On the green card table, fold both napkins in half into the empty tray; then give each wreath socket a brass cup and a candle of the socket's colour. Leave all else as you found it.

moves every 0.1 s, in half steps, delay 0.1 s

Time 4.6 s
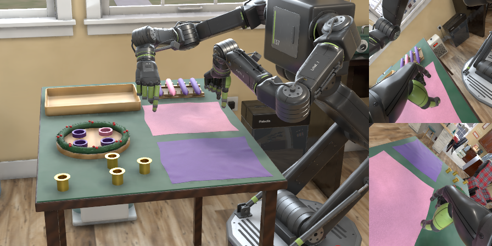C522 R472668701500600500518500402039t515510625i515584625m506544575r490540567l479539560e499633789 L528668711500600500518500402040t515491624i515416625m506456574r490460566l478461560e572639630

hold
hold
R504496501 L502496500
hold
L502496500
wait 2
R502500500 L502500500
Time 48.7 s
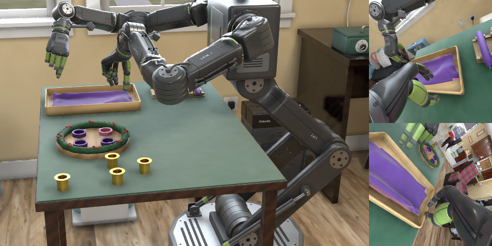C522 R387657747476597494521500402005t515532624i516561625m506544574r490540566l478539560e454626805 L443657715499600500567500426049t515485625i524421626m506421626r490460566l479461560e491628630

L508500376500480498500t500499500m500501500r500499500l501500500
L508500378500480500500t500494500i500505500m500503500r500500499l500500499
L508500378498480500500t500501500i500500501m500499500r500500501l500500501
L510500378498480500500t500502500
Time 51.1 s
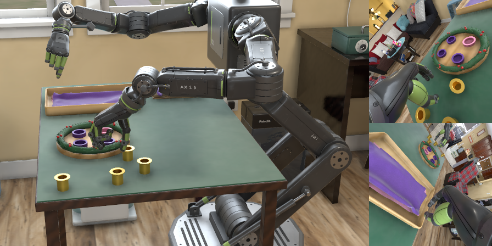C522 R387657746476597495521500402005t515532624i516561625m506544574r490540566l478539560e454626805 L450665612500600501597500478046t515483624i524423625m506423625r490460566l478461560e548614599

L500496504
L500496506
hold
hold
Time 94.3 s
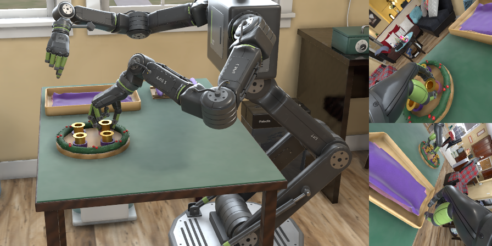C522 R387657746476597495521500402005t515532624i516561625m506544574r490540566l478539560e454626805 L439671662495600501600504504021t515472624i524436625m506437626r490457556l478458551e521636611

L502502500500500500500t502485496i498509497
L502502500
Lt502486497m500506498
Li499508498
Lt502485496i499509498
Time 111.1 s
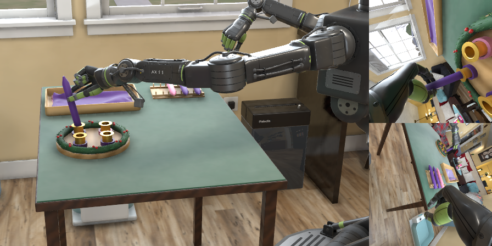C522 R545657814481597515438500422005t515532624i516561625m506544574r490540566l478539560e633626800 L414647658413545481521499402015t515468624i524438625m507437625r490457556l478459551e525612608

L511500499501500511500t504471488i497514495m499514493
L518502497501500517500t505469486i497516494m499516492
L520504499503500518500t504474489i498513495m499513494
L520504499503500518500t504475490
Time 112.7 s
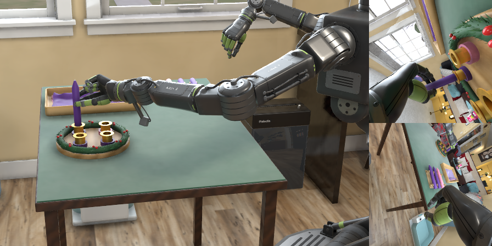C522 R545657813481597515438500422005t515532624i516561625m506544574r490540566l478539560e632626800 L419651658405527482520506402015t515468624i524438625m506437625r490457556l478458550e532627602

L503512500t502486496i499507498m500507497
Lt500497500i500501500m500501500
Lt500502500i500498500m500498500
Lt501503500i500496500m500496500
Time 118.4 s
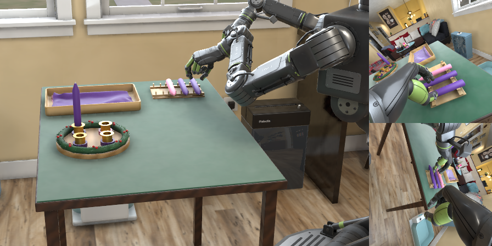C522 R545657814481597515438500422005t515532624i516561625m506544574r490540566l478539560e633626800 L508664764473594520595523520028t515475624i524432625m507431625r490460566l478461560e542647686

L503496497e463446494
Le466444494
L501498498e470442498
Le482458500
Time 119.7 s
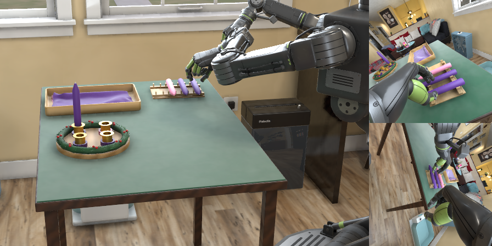C522 R545657814481597515438500422005t515532624i516561625m506544574r490540566l478539560e633626800 L508666764472594521595523521028t515475624i524432625m507431625r490460566l478461560e532631685

L501532498
L501530498
L501522498
L500514497t500496500i500503500m500505500
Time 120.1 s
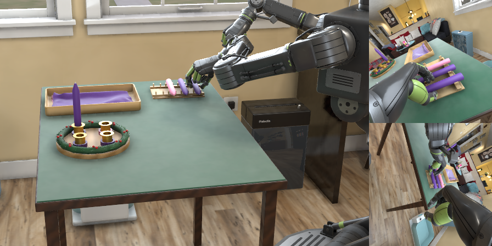C522 R545657814481597515438500422005t515532624i516561625m506544574r490540566l478539560e633626800 L508672764472594521595524522028t515475624i524432625m507431625r490460566l478461560e533635684

hold
Lt500496500i500504500m500505500
L501498498t500496500i500504500m500505500
Lm499500500
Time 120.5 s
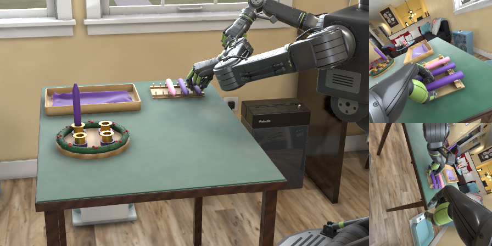C522 R545657814481597515438500422005t515532624i516561625m506544574r490540566l478539560e633626800 L508674764472594521595524522020t515471624i524436625m507436625r490460566l478461560e534636684

Lt500501500i500504500
Lt501487496i499505498m499508497r500500499l501500499
Lt503472489i498512495m499516493r500500497l501500497
Lt505461481i497519492m499521490
L503490497t505463482r500500497l500500497
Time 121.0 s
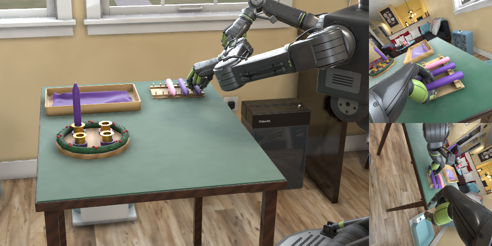C522 R545657814481597515438500422005t515532624i516561625m506544574r490540566l478539560e633626800 L508674764472594521595524522016t515469624i524438625m506437625r490460566l479461559e534636684

L501480496r500500497
L498462496r500500497l500500498e490478502
L497446495r500500497l501499498e487470502
L489438479495504503500t504466483i497518493m501519491r500500497l501499498e480468490
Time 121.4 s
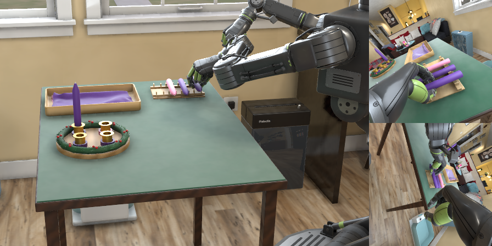C522 R545657814481597515438500422005t515532624i516561625m506544574r490540566l478539560e633626800 L508670764472594521595524522014t515467624i524438625m505438625r490460561l479460555e533634684

L478438462488510505500t504467484i497517493m501518491l500499498
L461450439482516508500t503469486i497516494m499517492r500499498l500500498
L448464420475520510500t503470486l500499498
L440476405470524513500t502471487i498515494m498516492r500499498e457468409
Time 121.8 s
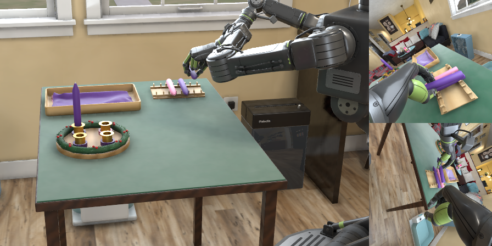C522 R545657814481597515438499422005t515532624i516561625m506544574r490540566l478539560e633626800 L503658757469594515595529513015t516467624i524438625m507438625r490460558l479459553e527627678

L438480401468528515500t502472488r499499499l500499499e461464396
L437482399468528515500i498515495m500516493r499499499e470470391
L437482399467526513500r500498499e480472392
L437480399467526513500e489468392
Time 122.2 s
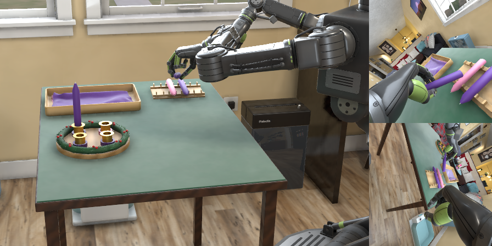C522 R545657814481597515438500422005t515532624i516561625m506544574r490540566l478539560e633626800 L489654735461592500591539486015t516467624i524438625m506438625r490458557l478458551e518621656

L438480401468528515500e497466391
L440482399468528515500t501474489m499515493
L438482398470528513500i498514495r499500500
L438482398470526513500t501475490
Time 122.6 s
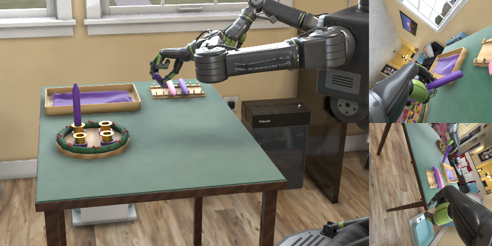C522 R545657814481597515438500422005t515532624i516561625m506544574r490540566l478539560e633626800 L475650713450586487581541458015t516467624i523438625m506438625r490457556l478458551e517614632

L438482398468526515500
L438482401468528515500t501474489e537478410
L440482399467528513500e540478418
L440482399468528515500e542482425
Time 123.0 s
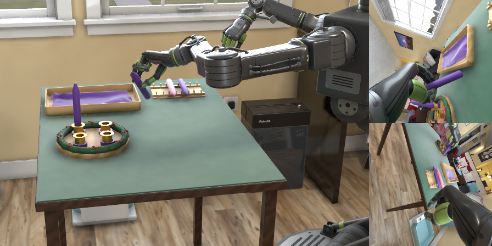C522 R545657813481597515438500422005t515532624i516561625m506544574r490540566l478539560e633626800 L460646690438576479566536434015t515468624i523438625m505438625r490457556l478458551e524610610

L438484398468528515500t502472488i498515494m500516492
L438484398468528515500i498516494
L440482399468528515500t502471488
L443482404470526513500
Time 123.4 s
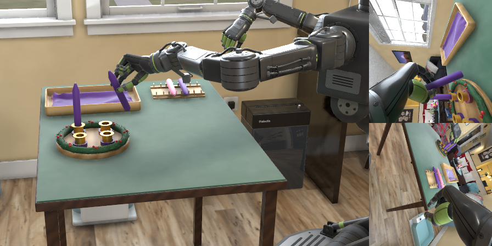C522 R545657813481597515438500422005t515532624i516561625m506544574r490540566l478539560e632626800 L446643668426563477547523415015t515468624i523438625m506438625r490457556l478458551e533607595

L448484411472524513500
L453488424475520513500
L456492438479516511500
L460494449482514508500
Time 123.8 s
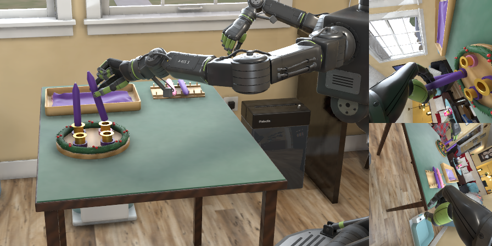C522 R545657813481597515438500422005t515532624i516561625m506544574r490540566l478539560e632626800 L435640650418553478531509405015t515468624i523438625m506438625r490457556l478458551e538606589

L461500460488510505500t502472488i498514495m499515493
L461508471492506503500
L469510484495504503500
L481506494
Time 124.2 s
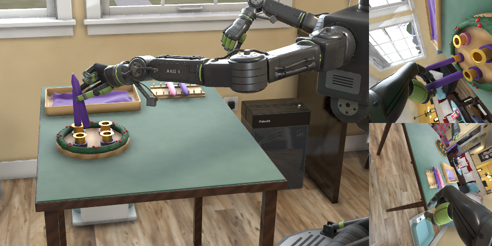C522 R545657813481597515438500422005t515532624i516561625m506544574r490540566l478539560e632626800 L424641639413546481522500402015t515468624i524438625m506438625r490457556l478458551e536606592

L491500498
L500498500
hold
hold
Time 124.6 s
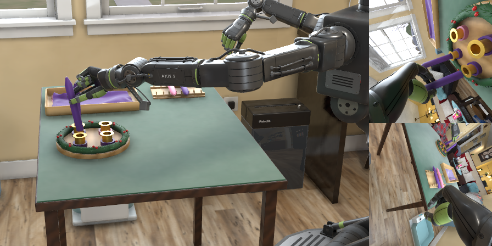C522 R545657813481597515438500422005t515532624i516561625m506544574r490540566l478539560e633626800 L420642638413545481521499402015t515468624i524438625m506438625r490457556l478458551e534606594

hold
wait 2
L506496502
L506496505
hold
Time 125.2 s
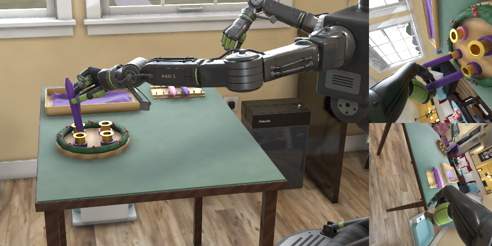C522 R545657813481597515438500422005t515532624i516561625m506544574r490540566l478539560e633626800 L421642638413545481521499402015t515468624i524438625m506438625r490457556l478458551e534606594

hold
hold
hold
L497500503
L495506503
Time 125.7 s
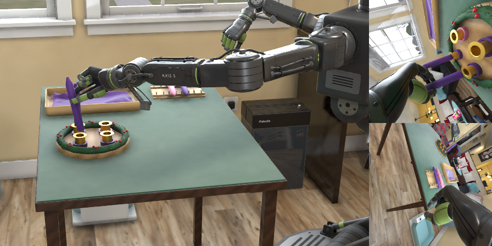C522 R545657813481597515438500422005t515532624i516561625m506544574r490540566l478539560e632626800 L421642639413545481521499402015t515468624i524438625m506438625r490457556l478458551e534606594

L496510505
L497510503
L500510503
L503510500
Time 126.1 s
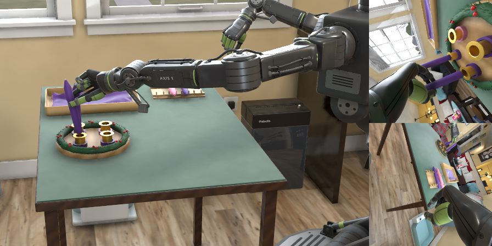C522 R545657813481597515438500422005t515532624i516561625m506544574r490540566l478539560e632626800 L419645639413545481521499402015t515468624i524438625m506438625r490457556l478458551e533607595

L503504500
hold
Lt501472488i498515494
hold
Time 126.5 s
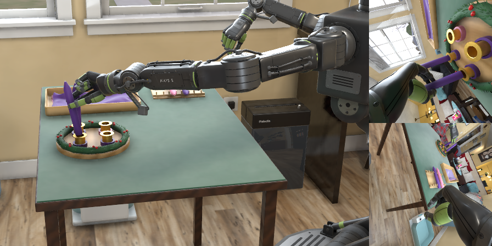C522 R545657813481597515438500422005t515532624i516561625m506544574r490540566l478539560e632626800 L419646639413545481521499402015t514468624i524438625m506438625r490457556l478458551e532608596

L500502500
L497500500
L497500500
L501500498500500503500
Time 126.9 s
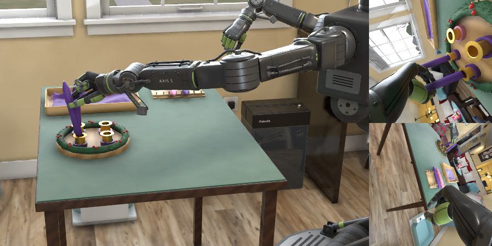C522 R545657813481597515438500422005t515532624i516561625m506544574r490540566l478539560e632626800 L418646639413545481521499402015t514468624i524438625m506438625r490457556l478458551e532608596

L510500498501500508500t503471488i497515494m500516492
L518500497500500516500
L523498507516496509500
L526498537528498501500
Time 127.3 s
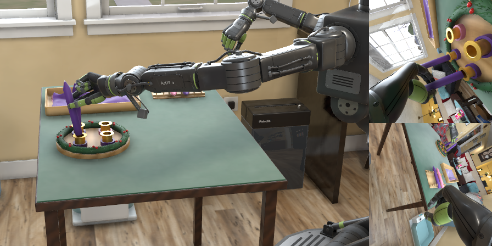C522 R545657813481597515438500422005t515532624i516561625m506544574r490540566l478539560e632626800 L419646639410539481521501402015t514468624i523438624m507438625r490457556l478458551e533608595

Re498498499 L522502578488516519500e495534509
L517508568466520529500e495546509
L513502519475508523500e511552494
Re497496500 L510490461490494518500t507471488i498514495e528544474
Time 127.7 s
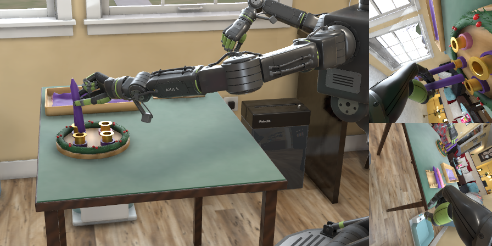C522 R545657814481597515438500422005t515532624i516561625m506544574r490540566l478539560e632627799 L422646646408536487518510402014t511468623i523439624m507437625r490457556l478458551e533609595

L508496430496488510500e533530468
L507500434e528526474
Le529574488
Le518568497
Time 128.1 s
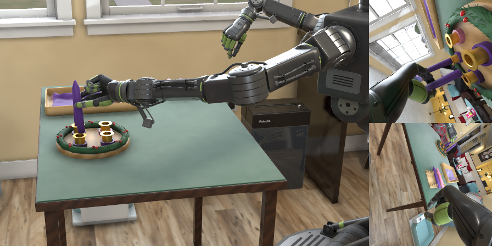C522 R545657813481597515438500422005t515532624i516561625m506544574r490540566l478539560e632626799 L423646643405528484518506402015t514468624i522438625m507438625r490457556l478458551e537615591

Le513562503
L500504500500500500500e510560504
Le510560504
Le510560504
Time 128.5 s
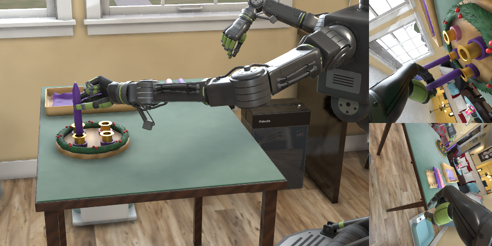C522 R545657814481597515438500422005t515532624i516561625m506544574r490540566l478539560e632626799 L423645639405526482520505402015t515468624i522438625m507439625r490457556l478458551e538616590

hold
hold
L502496501498500499500
L500494503498500496500
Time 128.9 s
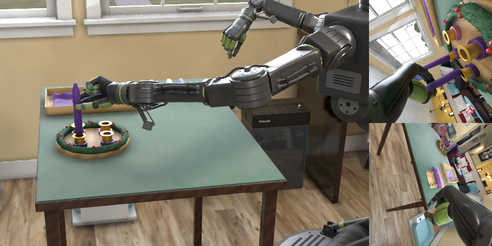C522 R545657813481597515438500422005t515532624i516561625m506544574r490540566l478539560e632626799 L423645639405526482520506402015t515468624i522438625m507439625r490457556l478458551e538616590

L499494504498500496500
L499492504498502496500
L500490500500500494500
L501490498500500494500
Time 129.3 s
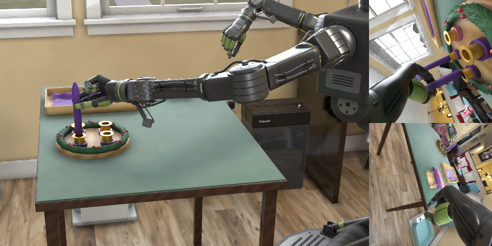C522 R545657813481597515438500422005t515532624i516561625m506544574r490540566l478539560e632626799 L423645640406529482520504402015t515468624i522438625m507439625r490457556l478458551e537612591

L502492501498500496500t502471488m498514493
L500494503498500496500
L498492499500500494500
L498492499499500492500
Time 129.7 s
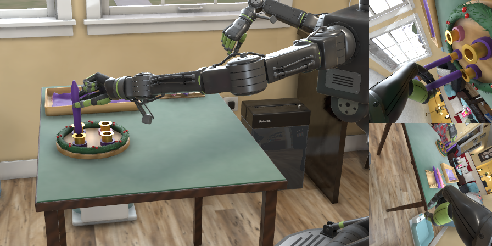C522 R545657813481597515438500422005t515532624i516561625m506544574r490540566l478539560e632626800 L422645640407533482520503402015t515468624i522438625m505439625r490457556l478458551e536608592

L498490499498500490500
L496488499498500490500t502470487i499516494m500515493
L495490496498498490500
L498492499498500490500
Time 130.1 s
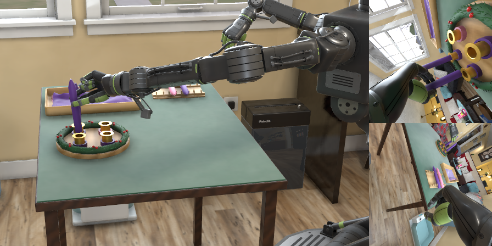C522 R545657813481597515438500422005t515532624i516561625m506544574r490540566l478539560e633626800 L421644640410539482520502402015t515468624i523438625m505439625r490457556l478458551e534600594

L499490502498500490500
Re498500499 L500494497498498493500t502471488i498515495e495494509
hold
Lt502472489i498514495m500514493
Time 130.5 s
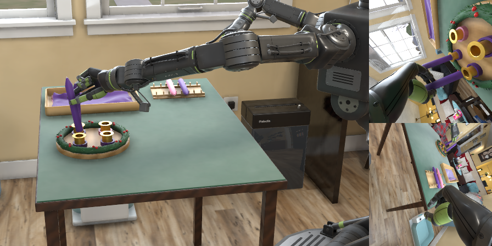C522 R545656814481597515438500422005t515532624i516561625m506544574r490540566l478539560e633625799 L420643640412544482520499402015t514468624i524439625m506439625r490457556l478458551e532595597

L502486501t502473489
Lt502474490i498513495m499513494
Lt503476490i498512495
Lt503476491
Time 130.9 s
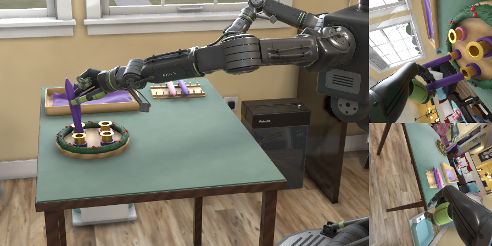C522 R545657813481597515438500422005t515532624i516561625m506544574r490540566l478539560e633626800 L420644639413545481521499402015t513468624i524439625m507438625r490457556l478458551e532596597

hold
Lt504473489i497513495m499514493
Lt504471488i497514495m499515493
Lt504470488
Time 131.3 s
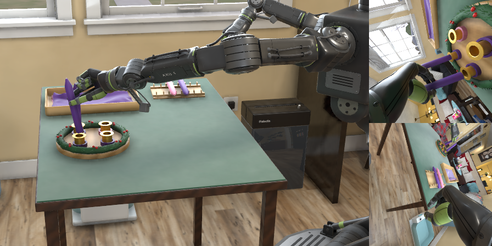C522 R545657813481597515438500422005t515532624i516561625m506544574r490540566l478539560e633626800 L420644639413545481521499402015t513468624i523439624m506438625r490457556l478458551e532596597

L504494498t505469486i498515494m500516492
Li498516494
Lt504469487
L504496501t504470487
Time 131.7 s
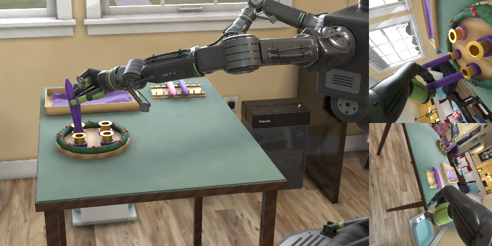C522 R545657813481597515438500422005t515532624i516561625m506544574r490540566l478539560e633626800 L420644639413545481521499402015t514468624i523439625m507438625r490457556l478458551e532596597

hold
Lt504471488i499514494m498514493
L503500503t504472489i499514495
L503502503
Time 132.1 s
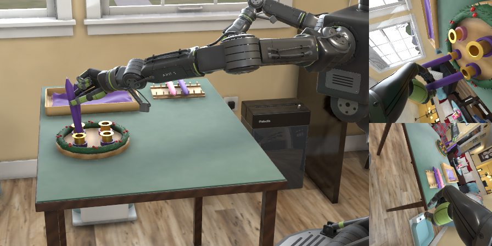C522 R545657813481597515438500422005t515532624i516561625m506544574r490540566l478539560e633626800 L420644639413545481521499402015t514468624i523439625m508438625r490457556l478458551e532596597

L503506503t504473489i497513495
L503506503
L503508500t504474490i498513495m498513494
L503506500t504473489m498514494
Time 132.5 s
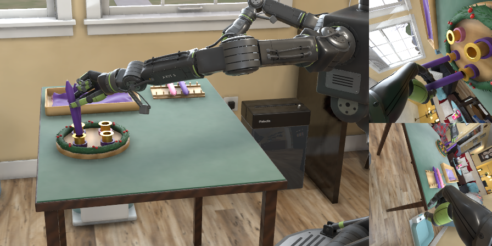C522 R545657813481597515438500422005t515532624i516561625m506544574r490540566l478539560e633626800 L420646639413545481521499402015t515468624i523438625m507438625r490457556l478458551e532598597

L504504501t504471488i498514494m499515493
L504500501
L504498501
L504498501
